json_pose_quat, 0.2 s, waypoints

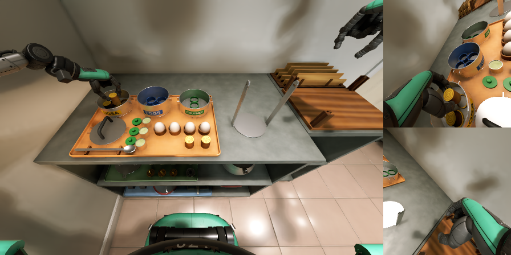R 556 -447 1099, 0 0 -100, 97 26 0, 29, tips 15 16 124, 15 77 125, 6 43 74, -10 40 66, -22 39 59. L 602 337 900, 6 -4 -100, -74 67 -7, 27, tips 15 -26 124, 24 -68 125, 6 -66 125, -9 -41 60, -21 -40 55. Base. Head 0 42. Camera 157 0 1244, 62 0 -79, 0 -100 0
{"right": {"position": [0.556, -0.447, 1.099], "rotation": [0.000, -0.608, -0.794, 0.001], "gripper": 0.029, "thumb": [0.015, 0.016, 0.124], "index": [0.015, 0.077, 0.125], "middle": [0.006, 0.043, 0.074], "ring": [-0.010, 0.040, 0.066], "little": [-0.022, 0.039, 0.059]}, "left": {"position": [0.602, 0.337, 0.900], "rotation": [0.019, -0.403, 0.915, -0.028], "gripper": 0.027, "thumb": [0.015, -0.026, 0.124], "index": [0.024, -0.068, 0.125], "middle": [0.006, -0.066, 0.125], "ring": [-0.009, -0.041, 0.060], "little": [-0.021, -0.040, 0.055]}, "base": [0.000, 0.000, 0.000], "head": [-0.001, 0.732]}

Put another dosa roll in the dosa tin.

{"right": {"middle": [0.006, 0.043, 0.075], "little": [-0.021, 0.039, 0.059]}, "left": {"position": [0.602, 0.337, 0.871], "rotation": [0.020, -0.403, 0.915, -0.028], "gripper": 0.012, "thumb": [0.016, -0.030, 0.123], "index": [0.024, -0.066, 0.125], "middle": [0.006, -0.065, 0.124], "ring": [-0.010, -0.041, 0.060]}}
